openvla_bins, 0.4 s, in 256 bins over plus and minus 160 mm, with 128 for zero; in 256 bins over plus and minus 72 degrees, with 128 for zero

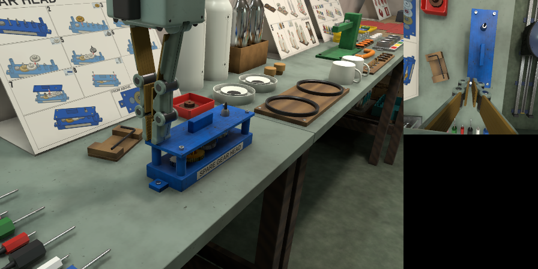R -72 -13 586, -4 91 42, 77 30 -57, 8. Base. Camera 331, 4 -91 -42

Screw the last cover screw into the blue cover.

128 128 129 125 185 154 21 128 128 128
